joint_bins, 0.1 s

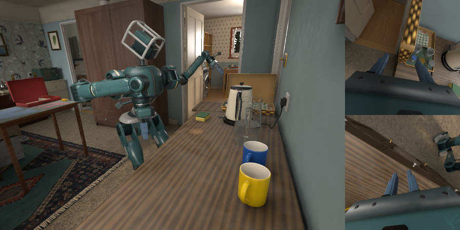R joints 96 51 -87 81 -88 98 -39, 528 -321 108, 1 0 -100, -94 35 -1, 25. L joints 115 124 -67 109 85 -91 9, 226 642 255, 64 30 -71, 47 -88 5, 72. Torso joints 321. Base. Camera 1111 -657 413, -73 61 -32, 65 76 -4

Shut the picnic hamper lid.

128 128 128 128 128 128 128 57 128 127 114 127 123 142 130 166 128 128 128 128
